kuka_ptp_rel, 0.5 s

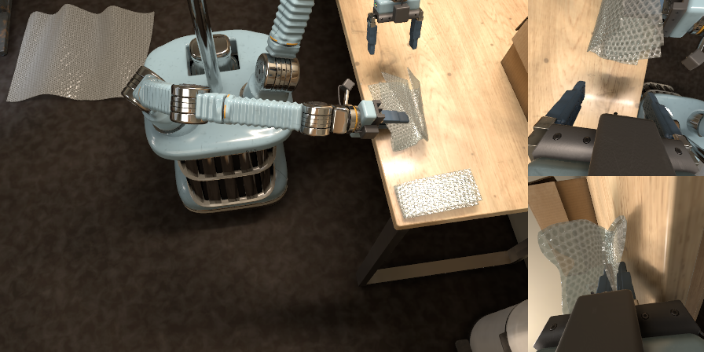R joints -43 59 35 55 6 26 45, 391 465 884, 0 96 -28, 1 -28 -96, 9. L joints 0 -30 -14 79 -19 100 -27, 223 469 958, 41 0 -91, 0 -100 0, 94. Torso joints 242. Camera 950 89 1930, -40 2 -91, 14 99 -4

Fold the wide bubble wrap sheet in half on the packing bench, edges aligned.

R: PTP_REL {A1 0.14, A2 0.26, A3 0.12, A4 0.17, A5 0.08, A6 -0.23, A7 -0.17}
R: GRIP(5.4)
L: PTP_REL {A1 -0.17, A2 0.72, A3 -0.65, A4 -0.94, A5 -0.07, A6 0.26, A7 -0.59}
